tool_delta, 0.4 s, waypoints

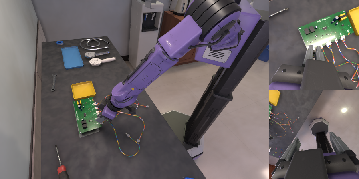R 98 177 845, 0 100 0, 36 0 93, 94. L -107 552 393, -50 86 8, 15 0 99, 12. Camera 1421, 6 68 73, 100 -8 0

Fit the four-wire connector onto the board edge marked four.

R500500500500500500500 L540600522524499458488
